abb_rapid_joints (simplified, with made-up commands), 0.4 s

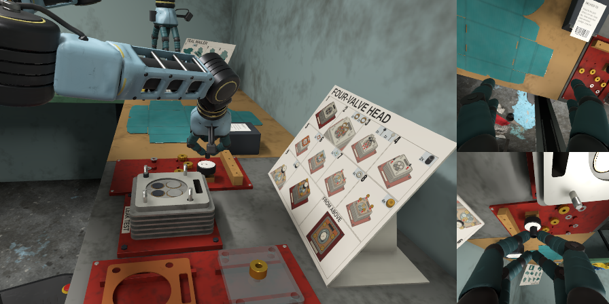R joints 34 80 -45 104 -70 58 33, 472 -301 935, 24 55 -80, -92 40 -1, 8, tips 19 -11 131, 19 13 131, -19 5 131, -19 -8 131. L joints 104 32 -90 84 -79 98 -37, 517 134 1090, 0 0 -100, 0 -100 0, 112, tips 19 66 131, 19 -66 131, -19 -66 131, -19 66 131. Torso joints 715. Base. Camera 155 -934 1213, 47 80 -38, 87 -48 7
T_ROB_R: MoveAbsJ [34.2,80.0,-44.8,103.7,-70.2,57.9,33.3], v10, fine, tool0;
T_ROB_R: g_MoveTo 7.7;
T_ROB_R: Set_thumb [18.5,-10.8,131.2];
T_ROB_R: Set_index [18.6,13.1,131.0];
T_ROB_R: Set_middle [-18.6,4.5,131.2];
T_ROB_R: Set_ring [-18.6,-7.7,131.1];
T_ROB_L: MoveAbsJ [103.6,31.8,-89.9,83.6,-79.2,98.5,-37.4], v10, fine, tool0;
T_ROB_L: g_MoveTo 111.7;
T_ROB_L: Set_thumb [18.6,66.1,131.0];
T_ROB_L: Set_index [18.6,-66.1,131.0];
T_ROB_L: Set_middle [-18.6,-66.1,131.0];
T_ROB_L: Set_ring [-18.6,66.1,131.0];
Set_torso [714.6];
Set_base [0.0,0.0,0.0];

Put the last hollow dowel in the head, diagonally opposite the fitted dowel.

T_ROB_R: MoveAbsJ [34.0,83.1,-42.1,86.8,-58.4,90.5,-14.5], v300, fine, tool0;
T_ROB_R: g_MoveTo 0.0;
T_ROB_R: Set_thumb [18.5,-6.8,129.9];
T_ROB_R: Set_index [18.6,6.8,129.0];
T_ROB_R: Set_middle [-18.6,-1.7,128.3];
T_ROB_R: Set_ring [-18.6,-1.2,128.2];
